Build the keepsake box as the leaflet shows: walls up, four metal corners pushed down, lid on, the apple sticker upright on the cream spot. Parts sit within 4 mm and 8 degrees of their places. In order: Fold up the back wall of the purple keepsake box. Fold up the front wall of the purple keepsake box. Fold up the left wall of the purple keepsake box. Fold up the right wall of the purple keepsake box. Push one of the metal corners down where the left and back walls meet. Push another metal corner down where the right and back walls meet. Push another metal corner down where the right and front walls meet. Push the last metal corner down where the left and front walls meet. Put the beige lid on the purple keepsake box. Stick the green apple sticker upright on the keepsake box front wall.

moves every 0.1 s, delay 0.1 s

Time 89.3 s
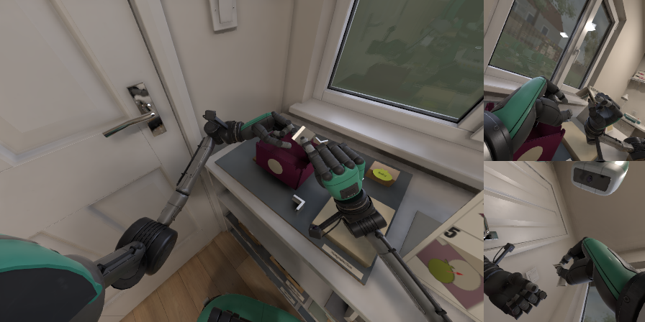C546 R529559316457465583469419449000t517539624i518555626m506545563r490543556l478542551e586601211 L525570330570521432431546444005t515468625i515439625m506456574r490460566l478461560e439597279

R499501510491503496500 L474522472510493517500
R498503515487504494500 L474524474509494516500
R497503517484505493500 L475526475509494516500
R497503519483505493500 L475528477509494517500
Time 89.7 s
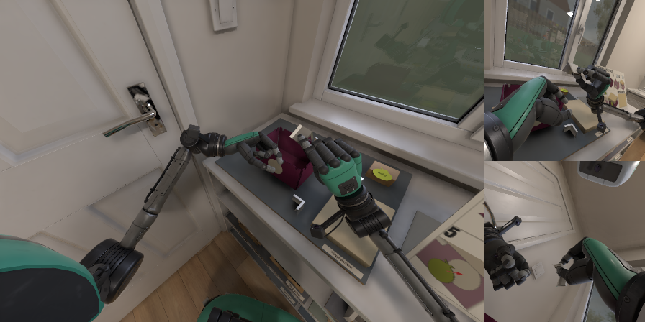C546 R528560320458476587464416459000t517539624i518555626m506545563r490543556l478542551e588600211 L515580318568546443427537442005t515468625i515439625m506456574r490460566l478461560e422599268

R497503519483505493500 L477528479510494516500
R498503520483505493500 L480524483508495514500
R498504520482505493500 L486519487506496510500
R497503520482505493500 L492510493503498506500
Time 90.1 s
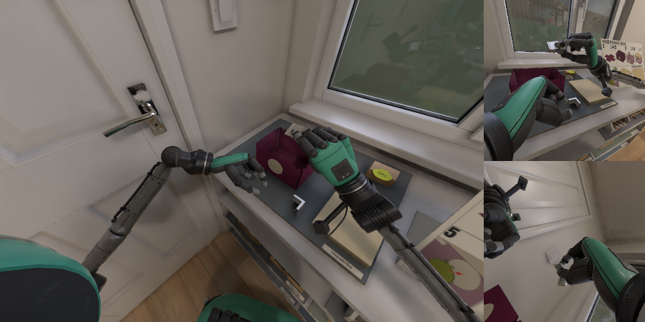C546 R528562328463501593453413482000t517539624i518555626m506545563r490543556l478542551e593596215 L505592311560566456425528440005t515468625i515439625m506456574r490460566l478461560e408597257

R497504520482505493500
R497503520482505493500
R497504521482505493500 L500500500500500500500
R497503521482505493500
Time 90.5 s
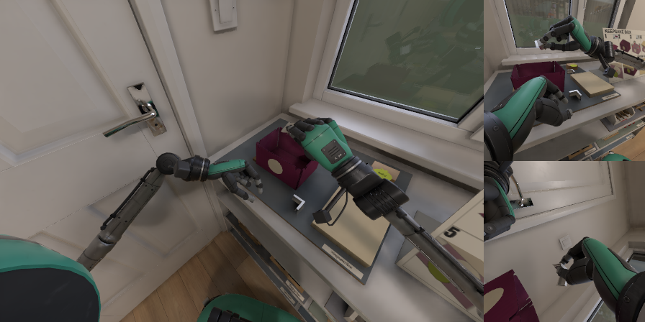C546 R527565337471527592445417506000t517539624i518555626m506545563r490543556l478542551e600589223 L503594309558571459425526439005t515468625i515439625m506456574r490460566l478461560e406596255

R498504521482505492500
R498503521483505492500
R498504521483505493500
R497503521482505493500
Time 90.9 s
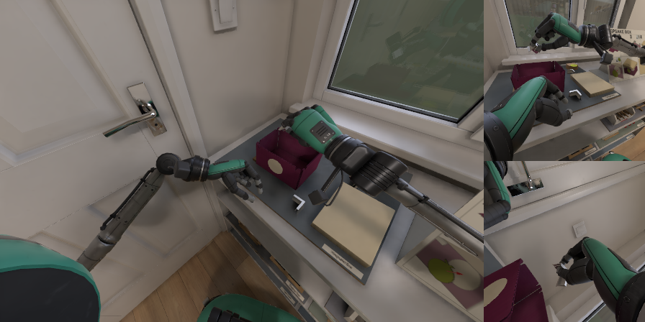C546 R526567345481550585438427529000t518539624i518555626m506545563r490543556l478542551e607576236 L503594309558571459425526439005t515468625i515439625m506456574r490460566l478461560e406596255

R497503521482505493500
R496503521482505492500t501512495i501485494
R496504521482504493500
R496503522483504493500
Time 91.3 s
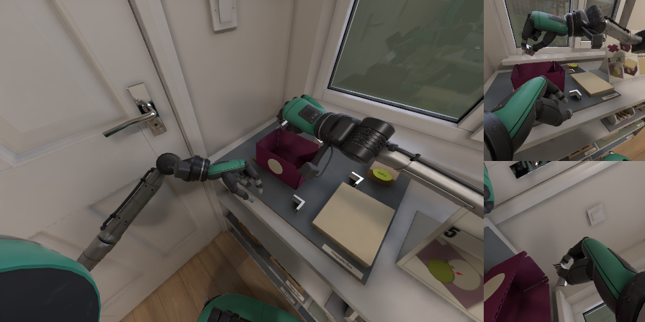C546 R525570353493570571435443550000t517539624i518555626m506545563r490543556l478542551e606563250 L503594309558571459425526439005t515468625i515439625m506456574r490460566l478461560e406596255

R497504522483505493500
R496505522483505493500e478474531
R496505522483505493500
R496505522483505493500 L500499500
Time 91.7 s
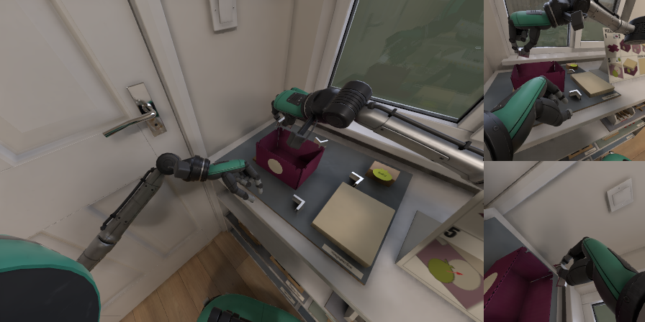C546 R525573362505585552434464566000t517538624i517554625m506545563r490543556l478542551e599553263 L503594309558571459425526439005t515468625i515439625m506456574r490460566l478461560e406596255

R496506520483504493500
R497509517485504494500
R498510514488503495500
R499507508494502497500
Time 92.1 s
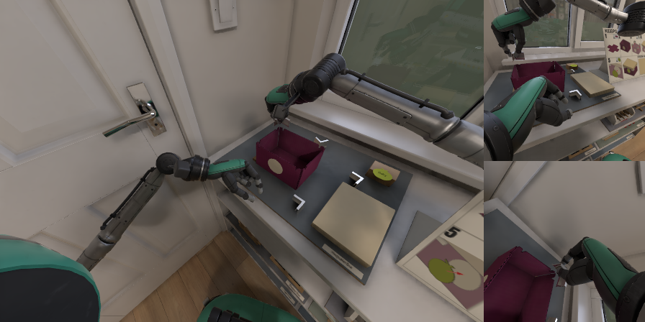C546 R524576369516594530436486575000t517538624i517554625m506545563r490543556l478542551e586546273 L503594309558571459425526439005t515468625i515439625m506456574r490460566l478461560e406596255

hold
hold
hold
hold
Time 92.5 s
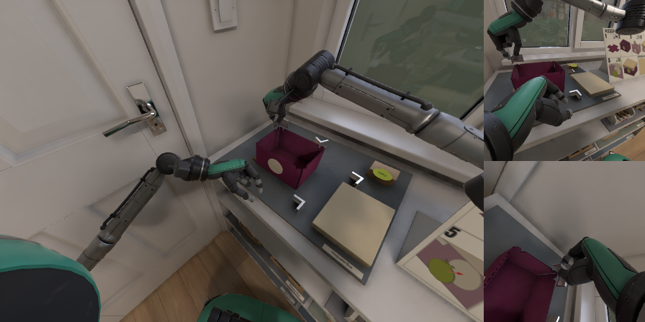C546 R524578371519595525437492577000t517538624i517554625m506545563r490543556l478542551e582545275 L503594309558571459425526439005t515468625i515439625m506456574r490460566l478461560e406596255

R500501501501496499500 L500500500
R501503502501492499500
R502504502501491499500
R502503501502493499500
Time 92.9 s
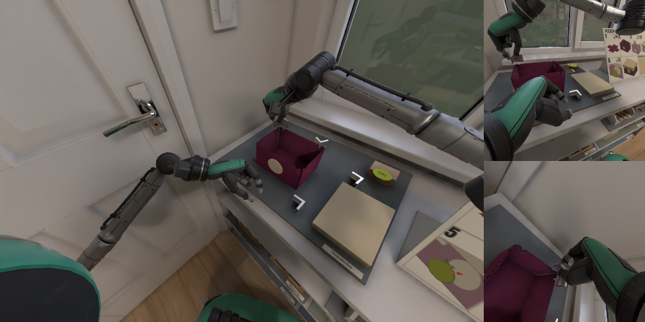C546 R524578372519595527433493574000t517538624i517554625m506545563r490543556l478542551e582545275 L503594309558571459425526439005t515468625i515439625m506456574r490460566l478461560e406596255

R500504500
R500506500
R499507500500499500500
R500507500
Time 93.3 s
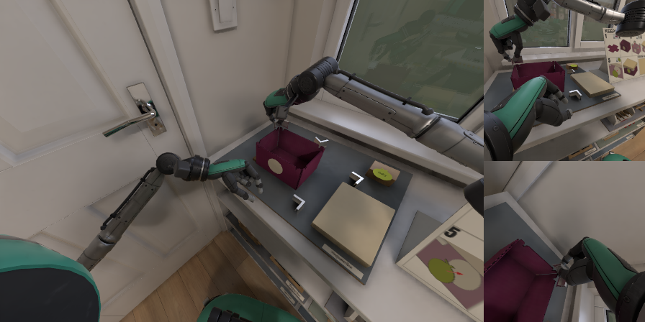C546 R524580372518594529428492569000t517538624i517554625m506545563r490543556l478542551e583547275 L503594309558571459425526439005t515468625i515439625m506456574r490460566l478461560e406596255

R500505499
R500504498
R500503498
R500504499
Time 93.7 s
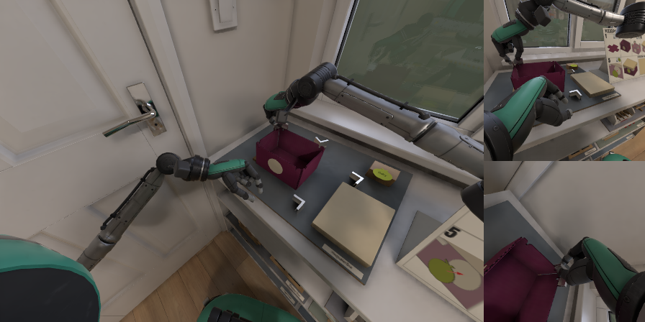C546 R524583372518594529428492569000t517538624i517554625m506545563r490543556l478542551e583548274 L503594309558571459425526439005t515468625i515439625m506456574r490460566l478461560e406596255

R500504499
R500505500
R500505500
R500506500
